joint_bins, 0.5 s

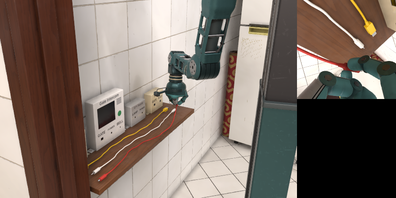R joints 57 8 83 5 -98 29, 277 -344 70, 5 -51 -86, 6 -86 51, 19, tips 0 30 105, 10 6 149, -12 7 149. Torso joints 795. Base. Camera 12 959 611, 28 -89 -36, -96 -29 -1

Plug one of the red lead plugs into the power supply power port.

134 115 160 116 111 50 27 128 128 128 128 128 128 128 128 128 128 128 128 128
